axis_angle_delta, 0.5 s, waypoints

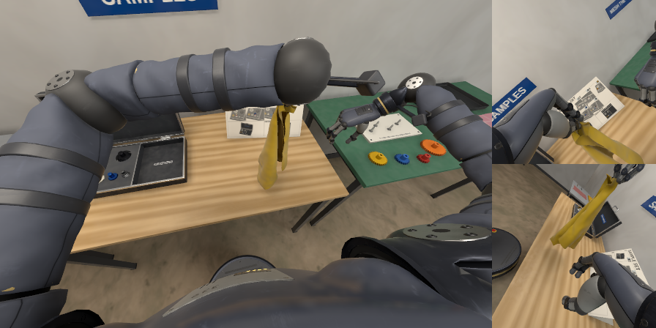R 451 -437 254, 2 4 -100, 28 96 4, 45, tips 15 17 125, 24 76 125, 6 76 125, -10 40 66, -21 39 60. L 463 -204 441, 35 -14 -93, -86 35 -38, 0, tips 13 -39 125, 25 -47 125, 6 -51 125, -10 -43 56, -22 -42 51. Base. Head -13 54. Camera 121 -17 684, 57 -13 -81, -22 -98 0

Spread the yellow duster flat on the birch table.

right position: 0.0 0.0 0.0; gripper: 4.5; thumb: 0.0 -0.1 0.0; index: 0.1 0.0 0.0; middle: 0.0 0.1 0.0; ring: 0.0 0.0 0.0; little: 0.0 0.0 0.0
left position: 0.1 6.2 -9.8; rotation: 0.08 0.30 0.95 12.1; thumb: 0.5 -2.5 -1.1; index: -0.5 1.0 -0.4; middle: 0.0 1.0 -0.5; ring: 0.0 0.0 -0.1; little: 0.1 0.1 0.1
base: 0.0 0.0 0.0
